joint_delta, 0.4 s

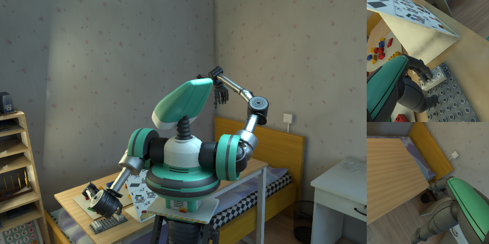R joints 124 17 -82 71 -97 94 -127, 527 -25 588, 0 0 -100, 100 0 0, 96, tips 15 -12 123, 21 106 124, 4 106 125, -13 107 122, -28 104 102. L joints -54 9 56 109 89 -76 -89, 77 463 38, 3 -3 -100, -85 53 -4, 35, tips 14 -20 124, 23 -70 124, 7 -71 123, -10 -41 66, -21 -39 60. Torso joints 357. Base. Camera -1116 -451 971, 89 35 -27, 36 -93 -4

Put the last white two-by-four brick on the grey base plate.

R501501501500501501499500 L501497502499505498493508t501501500i501493502m498494504r500500500l500500500 T499
